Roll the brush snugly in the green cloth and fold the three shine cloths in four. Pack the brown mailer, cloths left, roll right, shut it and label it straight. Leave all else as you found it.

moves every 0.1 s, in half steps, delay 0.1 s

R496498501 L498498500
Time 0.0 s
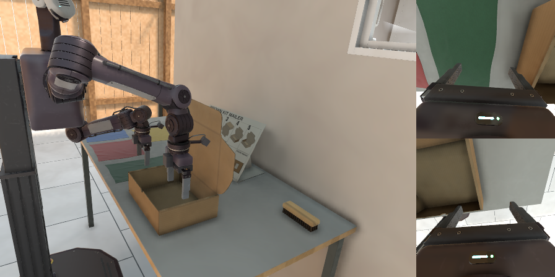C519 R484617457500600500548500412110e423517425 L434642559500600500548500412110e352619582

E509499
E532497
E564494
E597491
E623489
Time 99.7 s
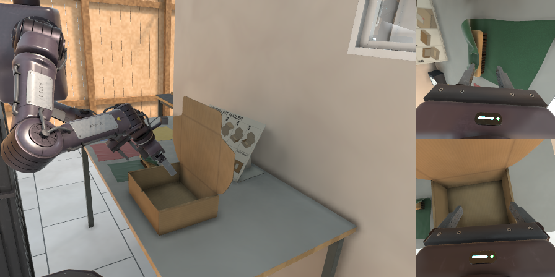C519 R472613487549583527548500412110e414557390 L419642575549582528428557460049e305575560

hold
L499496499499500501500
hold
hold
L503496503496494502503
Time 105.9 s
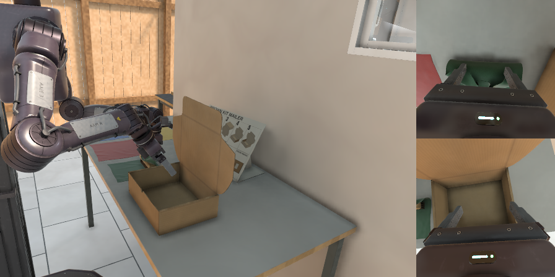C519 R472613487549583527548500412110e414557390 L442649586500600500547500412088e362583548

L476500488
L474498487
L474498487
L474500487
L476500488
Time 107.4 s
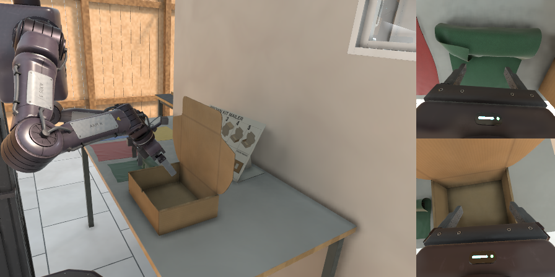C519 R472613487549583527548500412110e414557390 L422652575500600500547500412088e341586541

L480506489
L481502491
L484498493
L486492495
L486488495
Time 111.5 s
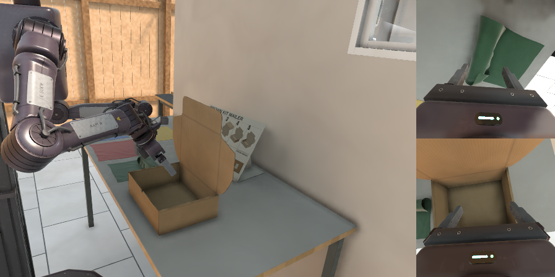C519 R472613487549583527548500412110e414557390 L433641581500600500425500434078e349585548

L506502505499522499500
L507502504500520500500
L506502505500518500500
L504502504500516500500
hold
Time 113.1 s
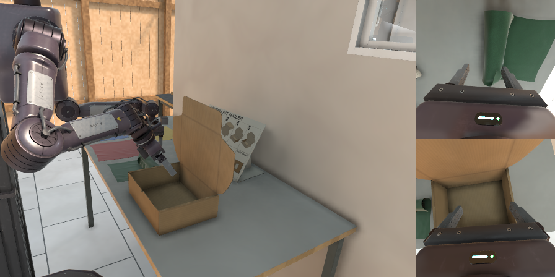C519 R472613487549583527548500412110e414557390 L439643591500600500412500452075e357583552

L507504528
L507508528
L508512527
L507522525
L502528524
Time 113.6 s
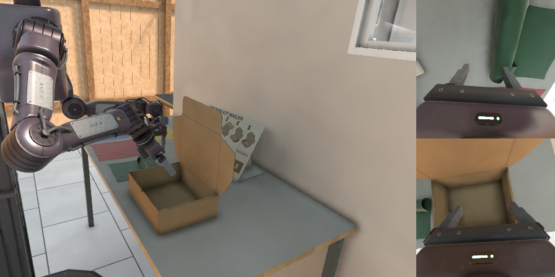C519 R472613487549583527548500412110e414557390 L442646598500600500412500452075e362581557

L488520513
L473508502
L463502496
L459500494
L457498496
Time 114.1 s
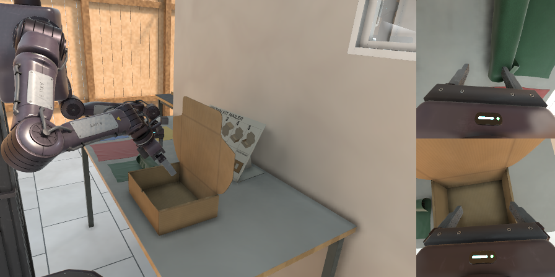C519 R472613487549583527548500412110e414557390 L435649599500600500412500452075e357583555

L456498497
L456500497
L457498496
L467488491
L478478488
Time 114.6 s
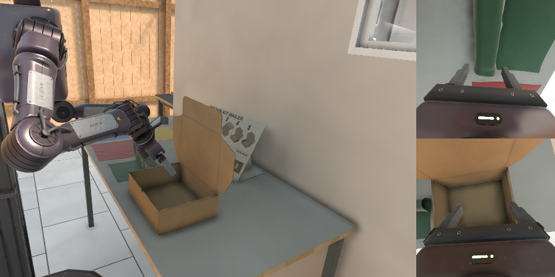C519 R472613487549583527548500412110e414557390 L425648598500600500412500452075e348585550

L492476485
L502480486
L508486483
L512490481
L515492478
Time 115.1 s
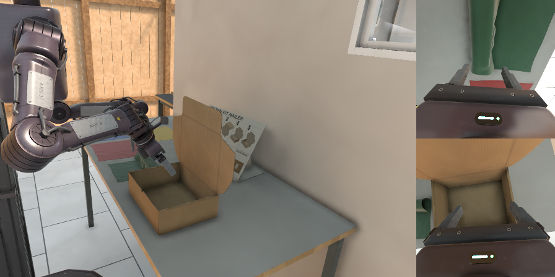C519 R472613487549583527548500412110e414557390 L426644593500600500412500452075e348585548

L518492478
L520494478
L522496477
L523496478
L523498481
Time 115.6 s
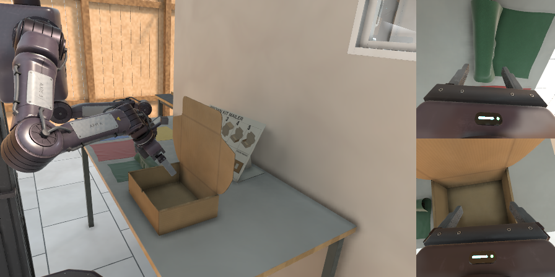C519 R472613487549583527548500412110e414557390 L432642587500600500412500452075e350585549

L514498488
hold
hold
hold
L501514493
L507530487
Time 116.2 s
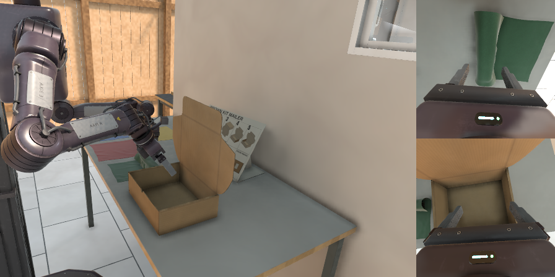C519 R472613487549583527548500412110e414557390 L434642585500600500412500452075e351585549

L507540487
L504544490501500499494
L500542494
L499536499
L499520499
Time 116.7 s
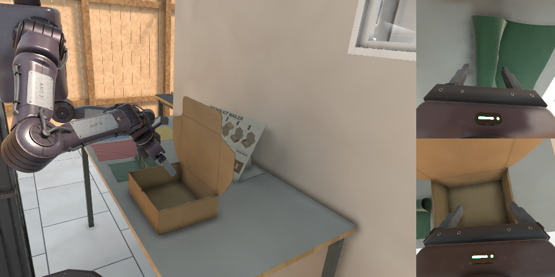C519 R472613487549583527548500412110e414557390 L436654583500600500412500452070e352585551

hold
hold
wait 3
L499500501500500500496
hold
hold
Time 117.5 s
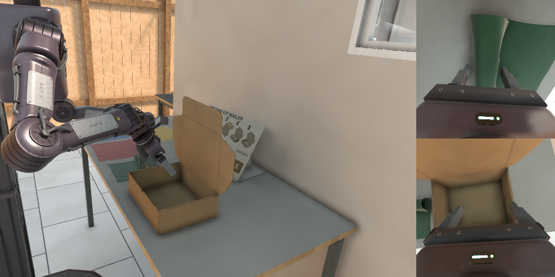C519 R472613487549583527548500412110e414557390 L436656583500600500412500452069e352585551

L497498500
hold
L497498500500500500496
hold
L499498501500500500496
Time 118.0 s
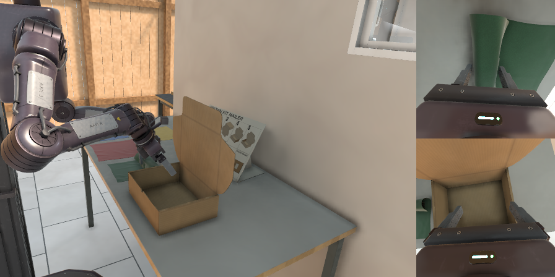C519 R472613487549583527548500412110e414557390 L436656582500600500412500452062e352585551

hold
L497500500500500500496
hold
L497500500500500500496
hold
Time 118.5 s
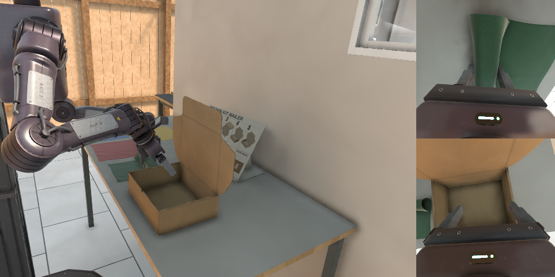C519 R472613487549583527548500412110e414557390 L436656583500600500412500452050e352585551

L499498501500500500496
hold
L497498500500500500496
hold
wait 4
L500498500503500494500
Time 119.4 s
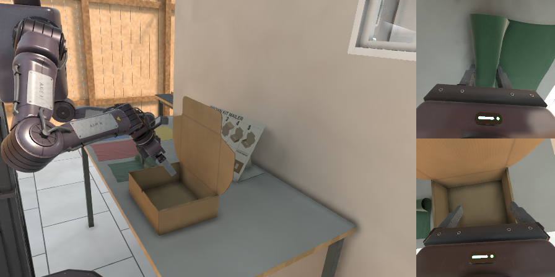C519 R472613487549583527548500412110e414557390 L436656583500600500412500452046e352584551

L500496500507500487500
L497494500507500484500
L497494500507500484500
L499494499508500483500
L500494500509500481500
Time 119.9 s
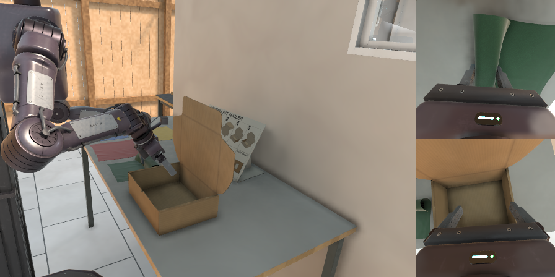C519 R472613487549583527548500412110e414557390 L436655583512599506413513453046e344585551

L499494501511498480500
L499494501511498480500
L497494500512500478500
L497494500512500478500
L497496500512500478500
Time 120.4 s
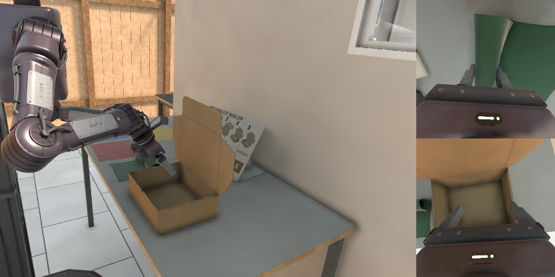C519 R472613487549583527548500412110e414557390 L436654583528595515417532454046e334585552

L499494499513500477500
L499494499513500477500e463492507
L497496500513500477500
L497496500513500477500
L497496500513500477500
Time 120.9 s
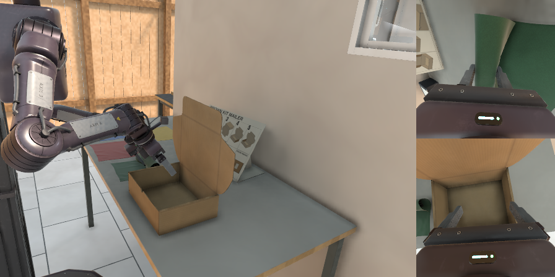C519 R472613487549583527548500412110e414557390 L436653582550582527428557460046e322582556

L497498500513500477500
L497500500512500478500
L496500499512500478500
L496500499511500480500
L497498500511500480500
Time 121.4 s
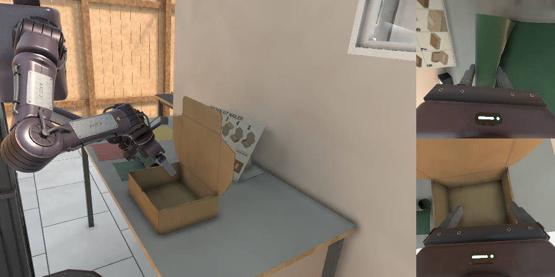C519 R472613487549583527548500412110e414557390 L436653582565566536442575468046e317581555

L499500499509500481500
L499500499509500481500
L499500501509500484500
L497500500508500486500
L499498499507500487500
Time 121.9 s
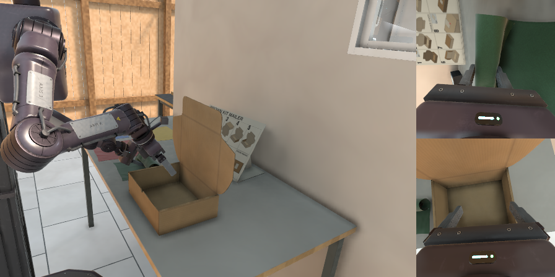C519 R472613487549583527548500412110e414557390 L435653582575553541454585475046e317581553

L497500500504500493500
hold
hold
hold
L501492501500500500517
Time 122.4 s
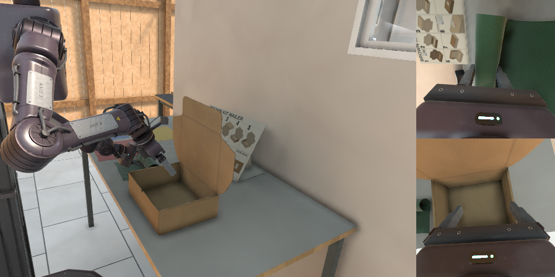C519 R472613487549583527548500412110e414557390 L435653582577547542459588477046e317581553

L503486503
L501488501
hold
hold
hold
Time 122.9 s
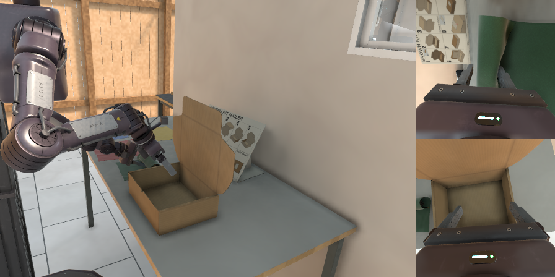C519 R472613487549583527548500412110e414557390 L436651583577547542459588477063e317581553

L499500501
hold
hold
hold
hold
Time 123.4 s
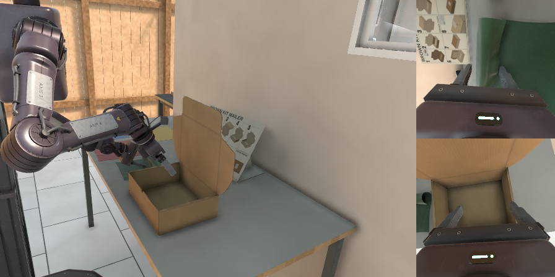C519 R472613487549583527548500412110e414557390 L436651583577547542459588477063e317581553

L488494495
L480490489
L474488487499500501500
L471484487499500504506
L471480487496500507500
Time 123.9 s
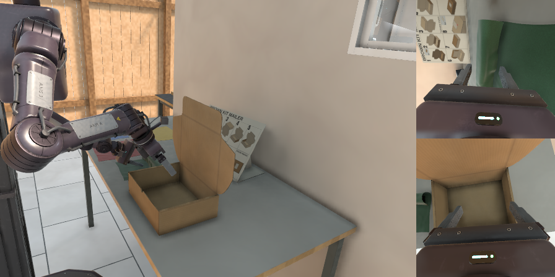C519 R472613487549583527548500412110e414557390 L431649580577548542457587477063e312579553

L474478487493500510508
L483480492491500516500e482492499
L491486497489500520500
L499488499487500523500
L501488501487500526500
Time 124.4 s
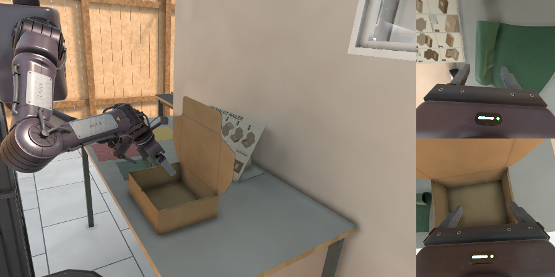C519 R472613487549583527548500412110e414557390 L428644578567564537444577469071e307578554

L501490501487500526500
L500492503485500525500
L501494501484500526503
L503498503485500527500
L503500503485500527500
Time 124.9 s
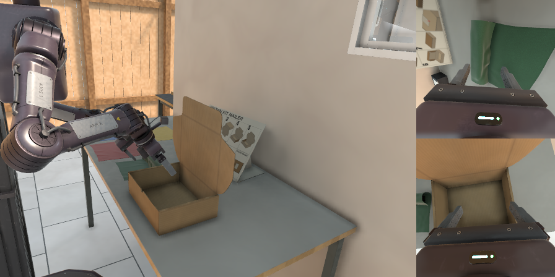C519 R472613487549583527548500412110e414557390 L429643579549583527427556460071e314580555

L503502503485500527500
L503502503487500526500
L503502503485500525500
L503502503485500525500
L503502503487500523500
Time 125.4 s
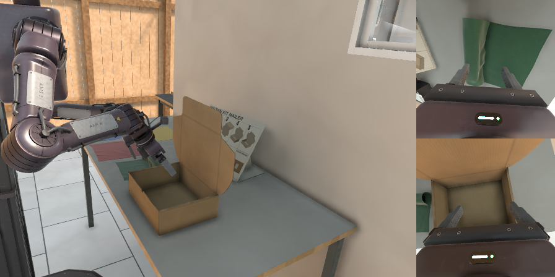C519 R472613487549583527548500412110e414557390 L430644580526595514416530454074e328585549

L504502504488500522500
L504502504488500522500
L506500503489500520500
L503500503489500517500
L502500504491500516500
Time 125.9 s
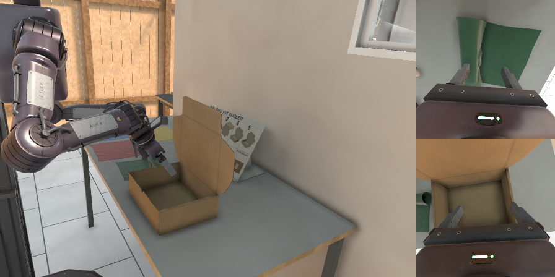C519 R472613487549583527548500412110e414557390 L432644580507600504413508452074e344586547

L503500503492500514500
hold
hold
L497498500500500500500
hold
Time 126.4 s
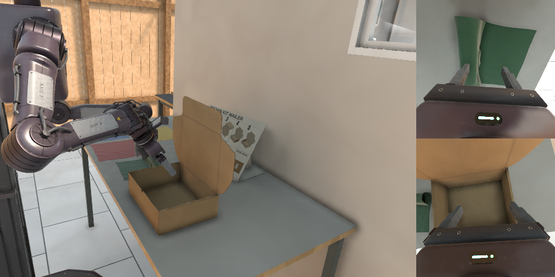C519 R472613487549583527548500412110e414557390 L433644581500600500412500452074e349585547

L500500503
L516502512
L535502521500500500497
L540506524
L536512523
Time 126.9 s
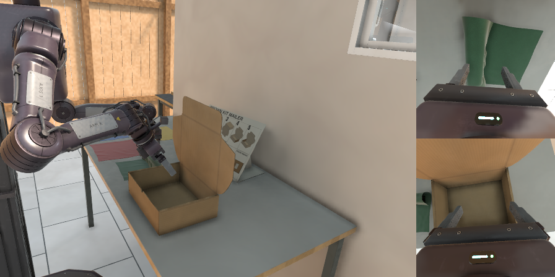C519 R472613487549583527548500412110e414557390 L439645584500600500412500452074e356584551

L522522515
L509530508500498500496
L500536503
L499536501501500499500
L497524500
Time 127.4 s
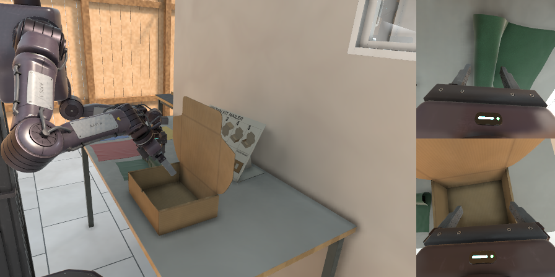C519 R472613487549583527548500412110e414557390 L443654587499600500413499452067e360583554

hold
hold
hold
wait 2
L497500500500500500496
hold
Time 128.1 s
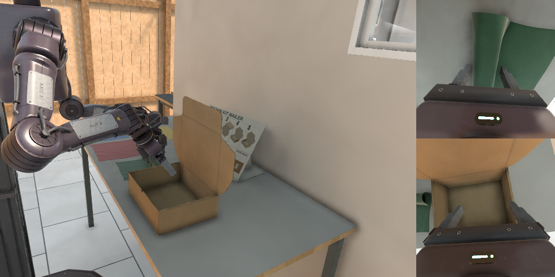C519 R472613487549583527548500412110e414557390 L443655586500600500412500452067e360583555

hold
hold
L500498500500500500496
hold
L497498500500500500496
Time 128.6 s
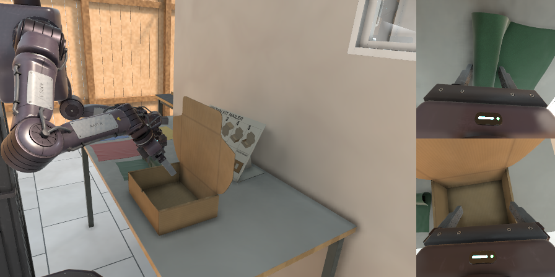C519 R472613487549583527548500412110e414557390 L443655586499600500412500452059e360582555

hold
L497498500499500499496
hold
L497500500500500500496
hold
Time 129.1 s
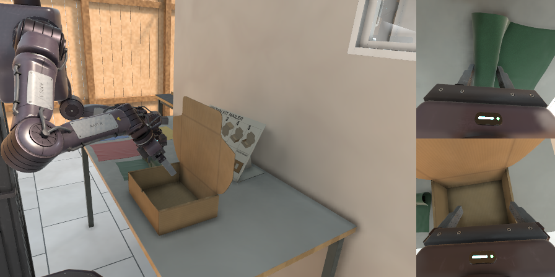C519 R472613487549583527548500412110e414557390 L443655586500600500412500452048e360582554

L497498500500500500496
hold
hold
hold
L499498501500500500496
hold
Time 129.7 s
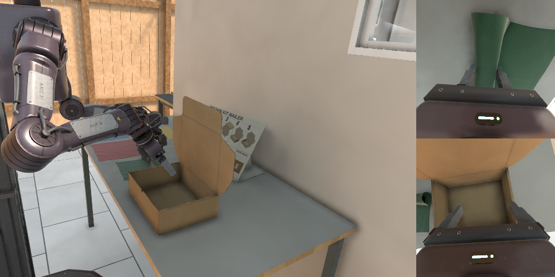C519 R472613487549583527548500412110e414557390 L443655587500600500412500452046e360582555

hold
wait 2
L496498499503500494500
L496496499505500488500
L494494497507500487500
L494494497508500486500
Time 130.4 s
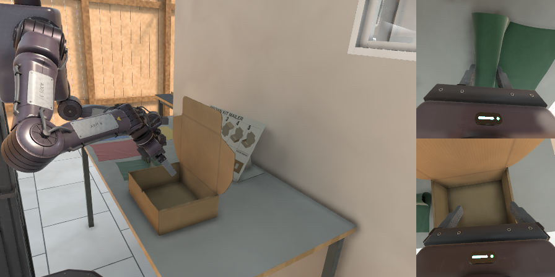C519 R472613487549583527548500412110e414557390 L443655586505600502413505452046e356584553

L494494497509500484500
L494494497509500484500
L493494499508500483500
L493496499509502481500e460504493
L494498497511500480500
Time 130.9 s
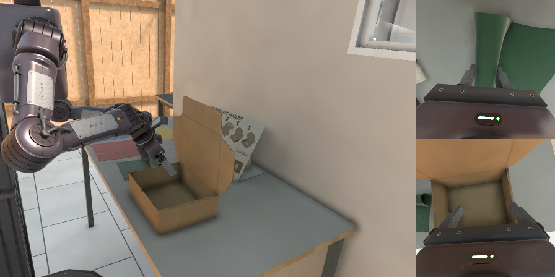C519 R472613487549583527548500412110e414557390 L441653586520597511415523453046e344585552

L491498497511500480500
L491496497511500480500
L491496497512500478500
L493496496512500478500
L493496496512500478500
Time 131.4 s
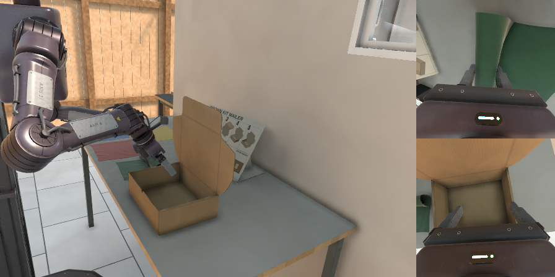C519 R472613487549583527548500412110e414557390 L440653585539590521421544457046e331585553

L491498497512500478500
L491498497512500478500
L493498496512500478500
L493498496512500478500e476494491
L491500497512500478500
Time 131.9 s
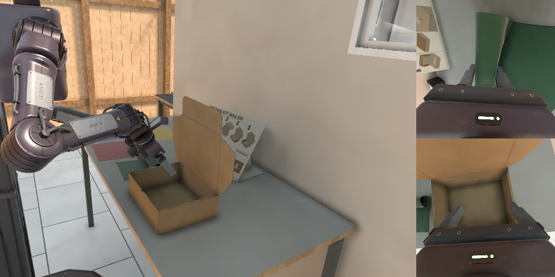C519 R472613487549583527548500412110e414557390 L438653584556577530432564463046e322583553

L491502497511500480500
L491500497511500480500
L493500496509500481500
L494502497511500483500
L494502497509500484500
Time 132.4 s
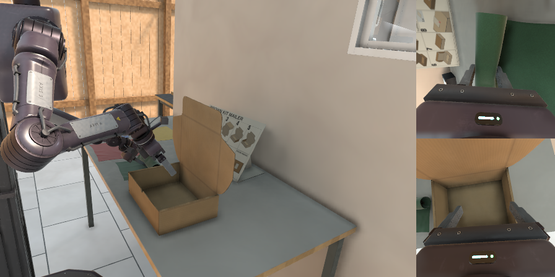C519 R472613487549583527548500412110e414557390 L437653583569562537446578470046e318582551

L494502497509500484500
L494502497508500486500
L494502497507500487500
L494504497505500488500
L496502499504500493500
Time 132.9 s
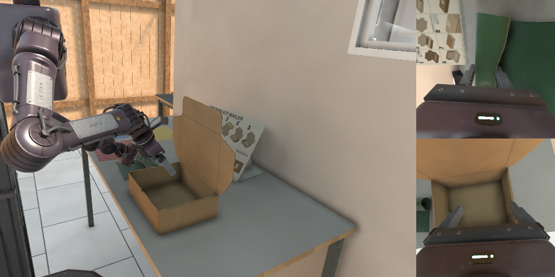C519 R472613487549583527548500412110e414557390 L436654582577549542457587477046e317582550

hold
hold
L499502501499500501510
L499504501499500501507
hold
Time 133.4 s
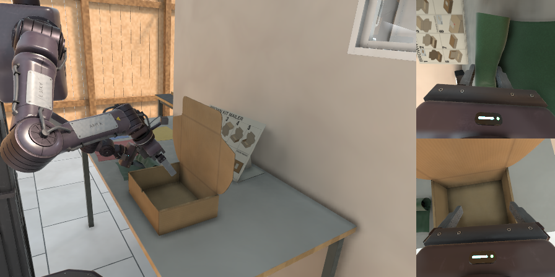C519 R472613487549583527548500412110e414557390 L436654582577547542459588477046e318582550

hold
hold
hold
hold
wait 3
L489506498
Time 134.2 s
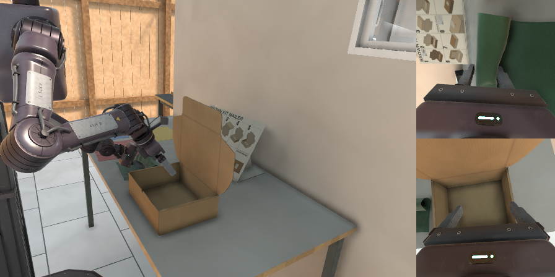C519 R472613487549583527548500412110e414557390 L436654582577547543459588477051e318582550

L483504495
L477502492
L473498488
L474492487497500503500
L477488487
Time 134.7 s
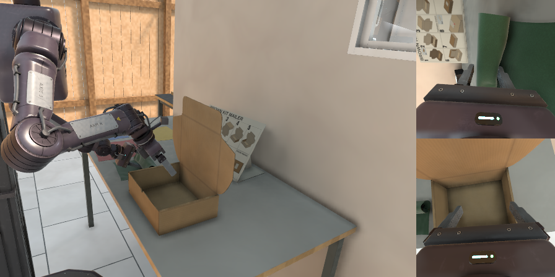C519 R472613487549583527548500412110e414557390 L431653580577548542458588477053e313580549

L478486491496500504500
L480488492496500507500
L483486492496500507500
L486488492496500507500
hold
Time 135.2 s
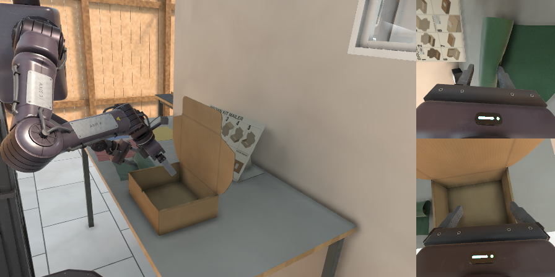C519 R472613487549583527548500412110e414557390 L426649577574554540453584474053e307578549

hold
hold
hold
hold
L497492500496500507503
L497484500492500514508
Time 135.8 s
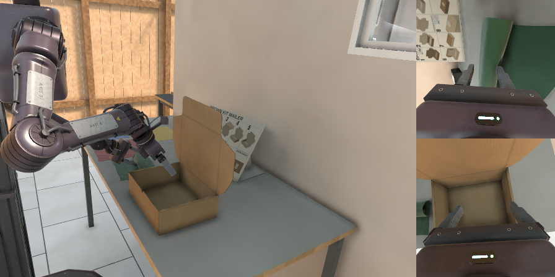C519 R472613487549583527548500412110e414557390 L426649577572557539451582472053e307578549

L500480500491500519500
L500480500489500520513
L501480501488502522500
L501482501487500523507
L501484501488500524500
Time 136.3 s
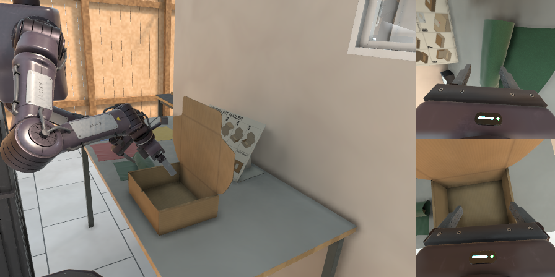C519 R472613487549583527548500412110e414557390 L427644578559574532435568465073e308578552

L501490501487500526500
L503496503485500527500
L504500504484500526500
L504504504485500527500
L504502504485500527500
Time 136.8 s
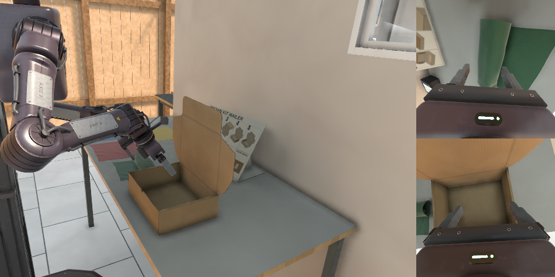C519 R472613487549583527548500412110e414557390 L428643578538590521421544457073e319582551

L506502505485500527500
L509502505484500526500
L509502505485500525500
L509500505487500523503
L509500505488500522500
